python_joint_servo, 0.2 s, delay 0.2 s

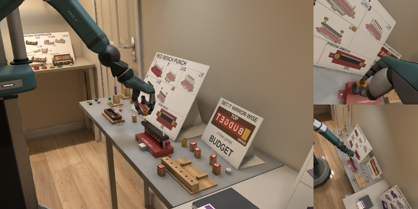R joints -57 45 98 0 0, 383 531 109, -1 0 -100, 54 84 -1, 10, tips 15 30 124, 15 64 126, 7 45 63. Torso joints 666. Base. Camera 1293 102 474, -84 44 -32, 48 88 -3
arm.servo_j([-1.001, 0.793, 1.712, -0.003, 0.003])
arm.gripper.move(0.010)
arm.move_thumb(0.015, 0.030, 0.124)
arm.move_index(0.015, 0.064, 0.126)
arm.move_middle(0.007, 0.045, 0.063)
torso.move(0.666)
base.move(0.000, 0.000, 0.000)

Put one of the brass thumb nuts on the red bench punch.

arm.servo_j([-0.997, 0.807, 1.710, -0.021, 0.000])
arm.gripper.move(0.000)
arm.move_thumb(0.016, 0.041, 0.120)
arm.move_index(0.017, 0.051, 0.122)
